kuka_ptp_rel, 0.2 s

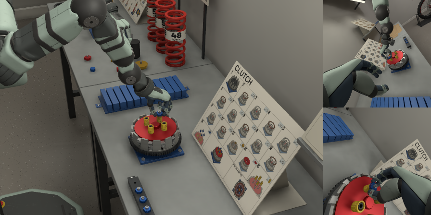R joints 131 21 14 116 17 21 -14, 516 -217 118, -1 -1 -100, 100 1 -1, 15, tips 13 26 104, 21 54 105, 5 54 105, -8 36 47. L joints 139 28 30 117 -6 -11 -54, 458 30 253, -5 -26 -97, -51 84 -20, 29, tips 13 -18 105, 20 -60 105, 5 -60 106, -8 -34 55. Torso joints 698. Base. Camera 95 -1469 1054, 27 78 -57, 94 -33 -1

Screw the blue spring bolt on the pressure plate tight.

R: PTP_REL {A1 -2.27, A2 -8.47, A3 5.63, A4 -1.85, A5 17.92, A6 -2.97, A7 30.71}
R: GRIP(0.0)
R: SET_thumb({thumb_x -0.2, thumb_y -4.1, thumb_z 1.9})
R: SET_index({index_x 0.3, index_y 1.1, index_z 0.2})
R: SET_middle({middle_x 0.3, middle_y 1.9, middle_z 1.8})
L: GRIP(29.0)
